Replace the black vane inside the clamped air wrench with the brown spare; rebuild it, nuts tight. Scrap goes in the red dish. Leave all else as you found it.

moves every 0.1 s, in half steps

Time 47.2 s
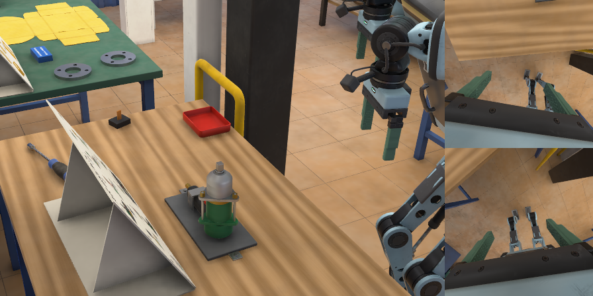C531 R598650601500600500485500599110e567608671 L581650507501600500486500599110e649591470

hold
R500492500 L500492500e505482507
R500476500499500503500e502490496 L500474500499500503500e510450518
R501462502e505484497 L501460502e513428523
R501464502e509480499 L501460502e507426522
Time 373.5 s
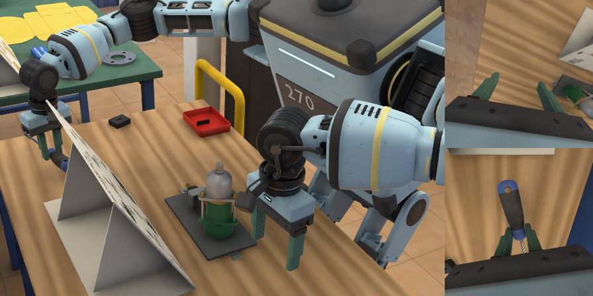C531 R398704573503600498426500433027e452628625 L526663439499600500444500583080e599602416

R500536500
R498536501501500502500
R501530502
R502520499501500502529
R500508500
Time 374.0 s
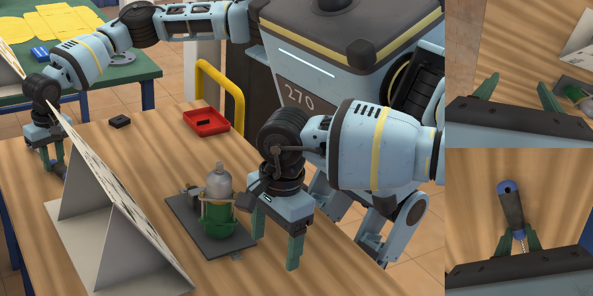C531 R398711573501600499426500433035e452632623 L526663440500600500444500583080e599602416

hold
hold
hold
hold
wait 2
R500484500
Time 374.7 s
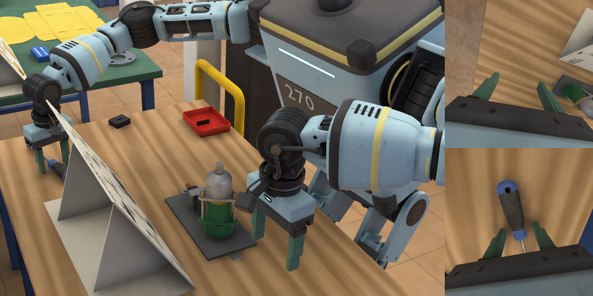C531 R398711573501600499426500433056e452632623 L526663439500600500444500583080e599602416

R500464500500500500503
R503442501
R507426503500500500507e502462521
R517414510
R528412517500500500510
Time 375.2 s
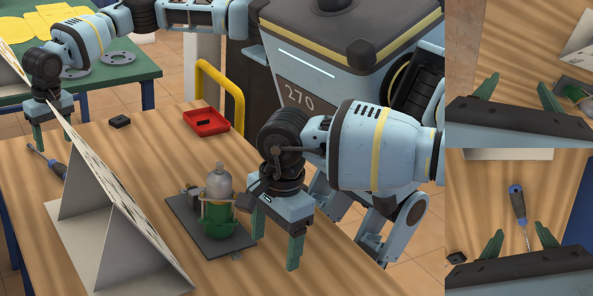C531 R401692575501600499426500433073e453624629 L526663439500600500444500583080e599602416

R536416524
R537424526499500498504
R531442520
R521462513
R509482506
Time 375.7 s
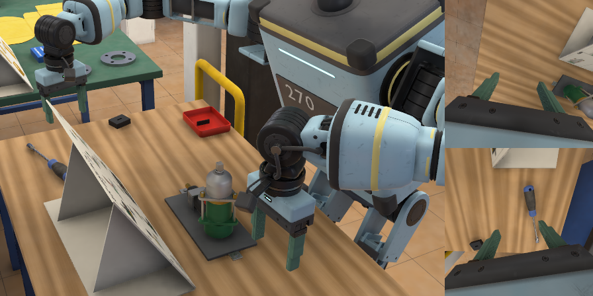C531 R409676580501600498426500433080e458619640 L526663439499600500444500583080e599602416

R501494502
hold
R500500500
hold
hold
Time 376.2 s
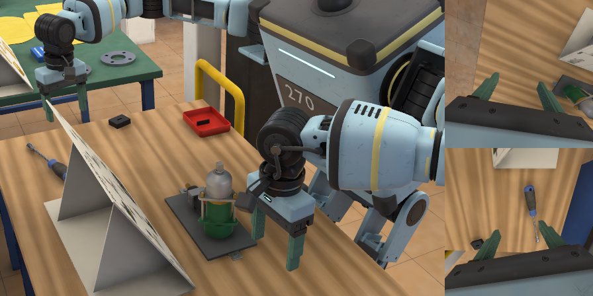C531 R409676580501600498426500433080e458618640 L526663439500600500444500583080e599602416

hold
hold
hold
hold
hold
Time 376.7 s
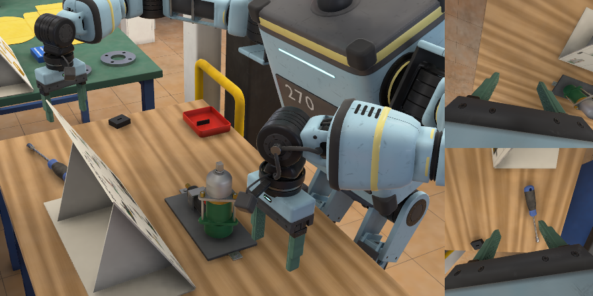C531 R409676580501600498426500433080e458618640 L526663439500600500444500583080e599602416

done
